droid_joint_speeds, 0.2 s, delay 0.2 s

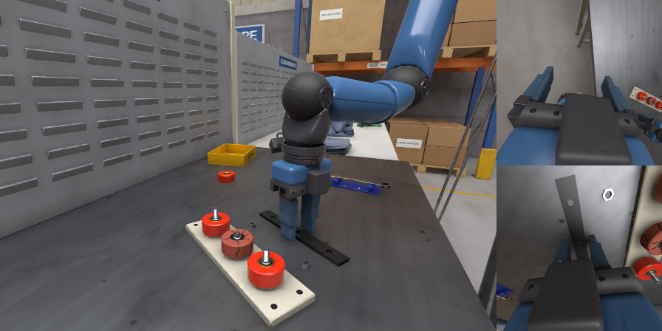R joints -20 16 78 0 -94 -86, 510 -60 15, 0 0 -100, 96 27 0, 38. L joints 28 8 137 0 -115 5, 444 408 284, 45 24 -86, 53 -85 4, 94. Torso joints 785. Base. Camera 722 308 248, -29 -91 -28, -95 31 0

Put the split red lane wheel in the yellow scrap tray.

[-0.07, -0.08, 0.61, -0.18, -0.16, -1.02, 0.60, 0.00, 0.00, 0.00, 0.00, 0.00, 0.00, 0.00, 0.000, 0.000, 0.000, 0.00]
